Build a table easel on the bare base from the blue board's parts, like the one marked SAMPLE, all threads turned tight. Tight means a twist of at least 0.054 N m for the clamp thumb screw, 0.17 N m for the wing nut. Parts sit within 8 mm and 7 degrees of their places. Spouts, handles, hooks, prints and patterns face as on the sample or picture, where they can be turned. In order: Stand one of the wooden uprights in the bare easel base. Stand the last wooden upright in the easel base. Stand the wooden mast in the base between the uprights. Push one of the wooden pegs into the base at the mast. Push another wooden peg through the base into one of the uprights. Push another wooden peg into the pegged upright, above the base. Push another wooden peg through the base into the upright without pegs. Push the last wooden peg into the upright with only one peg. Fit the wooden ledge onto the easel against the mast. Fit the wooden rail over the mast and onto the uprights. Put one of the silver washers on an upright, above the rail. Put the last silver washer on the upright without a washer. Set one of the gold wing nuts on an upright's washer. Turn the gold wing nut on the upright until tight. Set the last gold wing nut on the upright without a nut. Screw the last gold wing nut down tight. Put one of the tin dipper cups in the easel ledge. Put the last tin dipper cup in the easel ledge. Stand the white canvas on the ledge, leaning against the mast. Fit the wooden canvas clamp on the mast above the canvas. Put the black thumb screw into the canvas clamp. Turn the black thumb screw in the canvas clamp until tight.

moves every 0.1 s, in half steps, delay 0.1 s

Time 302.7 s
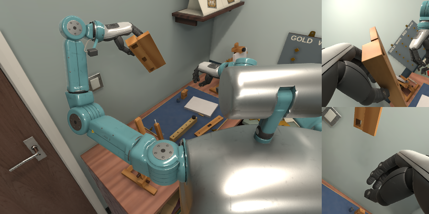C540 R530613424478589540442455568008t515535624i524558625m506558625e615621404 L470570419543583536423554466025t516478624i525433626m506442621e428607366

R500540500e493548510 L500540500e501546512
R500538500e493544510 L500536500e501544512
R500540500e493546510 L500538500e499544510
R502540500e493546510 L500538498e499544510
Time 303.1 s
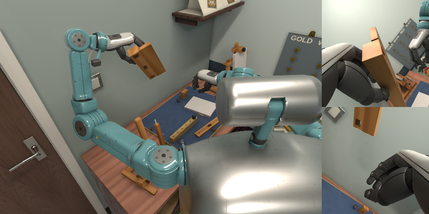C540 R530622424478589540442455568008t515535624i524558625m506558625e613631406 L470579419543583535423554466025t516478624i525433626m506442621e428616369

R502540502e493546510 L500540500e499544510
R500538500e493542512 L500538500e499542512
R500542500e491546513 L500538500e499546514
R500542500e489546513 L500538500e501546514
